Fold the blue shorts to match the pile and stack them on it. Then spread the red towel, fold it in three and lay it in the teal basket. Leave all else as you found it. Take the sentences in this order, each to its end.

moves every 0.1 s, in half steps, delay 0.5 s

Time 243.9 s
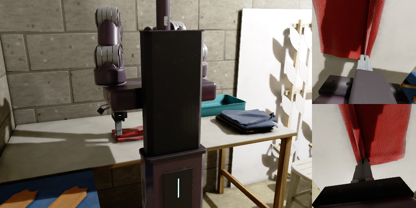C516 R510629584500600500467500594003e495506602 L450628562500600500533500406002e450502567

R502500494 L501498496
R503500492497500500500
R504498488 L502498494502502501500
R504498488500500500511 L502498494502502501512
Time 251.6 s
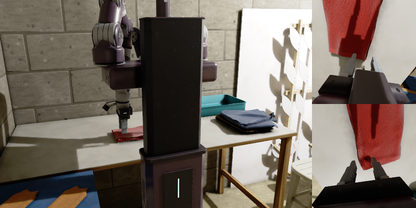C516 R505624577496599514468485594046e477509589 L456624562495599514533515407046e462499565

hold
hold
hold
hold
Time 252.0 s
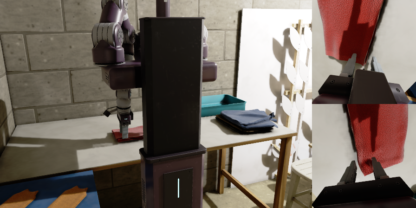C516 R505629577494598517469482593046e476514587 L456628561494599516533517407046e463504565

R499498502 L500498503 B499500500
R498498503 L498498506 B497500500
R497498508 L498498509 B495500500
R496498512 L499498512 B493500500
R495498516 L496498515 B491500500
R494498521 L492500519 B489500500
R493500525 L491500524 B487500500
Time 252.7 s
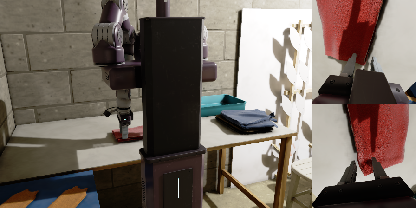C516 R505629577494598517468482593046e476514587 L456628562494599516533517407046e463504565

R492500527 L492498527 B485500500
R491498528 L492498527 B484500500
R491498528 L492498527 B484501500
R489498530 L491500528 B484501500
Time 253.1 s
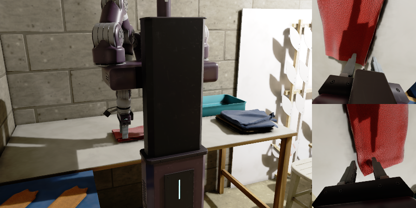C516 R505629577495598517468483593046e480512587 L456628562494599516533517407046e462503563

R489498530 L489500530 B484500500
R491498528 L491498531 B485500500
R492498527 L492498527 B485500500
R493498525 L494498523 B486500500
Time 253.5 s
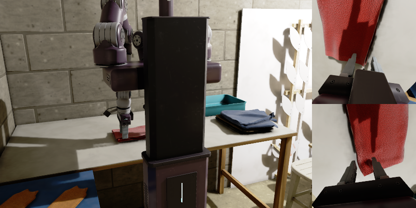C516 R505629577494598516468483593046e485509586 L456628562494598516533517407046e461503559

R494498521 L494500521 B488500500
R495498516 L494498518 B490500500
R495498513 L495500513 B492500500
R496498512 L497498510 B494500500
